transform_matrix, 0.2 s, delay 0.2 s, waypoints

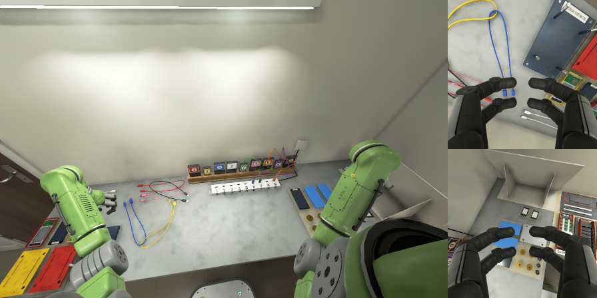R 355 -586 327, 16 -63 -76, -97 -26 1, 21, tips 18 -18 131, 18 18 131, -18 18 131, -18 -18 131. L 472 467 140, 0 0 -100, -40 92 0, 17, tips 19 16 130, 18 -16 130, -18 -16 130, -18 16 130. Base. Camera 115 -6 803, 71 -11 -69, -15 -99 0
right matrix: 0.204 -0.965 0.164 0.355 -0.735 -0.261 -0.625 -0.586 0.646 0.007 -0.763 0.327; gripper: 0.021; thumb: 0.018 -0.018 0.131; index: 0.018 0.018 0.131; middle: -0.018 0.018 0.131; ring: -0.018 -0.018 0.131
left matrix: -0.918 -0.396 -0.004 0.472 -0.396 0.918 -0.002 0.467 0.004 -0.001 -1.000 0.140; gripper: 0.017; thumb: 0.019 0.016 0.130; index: 0.018 -0.016 0.130; middle: -0.018 -0.016 0.130; ring: -0.018 0.016 0.130
base: 0.000 0.000 0.000

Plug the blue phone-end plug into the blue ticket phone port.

right matrix: 0.203 -0.965 0.164 0.355 -0.738 -0.261 -0.622 -0.590 0.643 0.005 -0.765 0.326; thumb: 0.018 -0.019 0.131; index: 0.018 0.019 0.131; middle: -0.018 0.019 0.131
left matrix: -0.923 -0.385 0.000 0.472 -0.385 0.923 0.006 0.463 -0.002 0.006 -1.000 0.142; index: 0.018 -0.016 0.131; middle: -0.018 -0.017 0.131; ring: -0.018 0.016 0.131
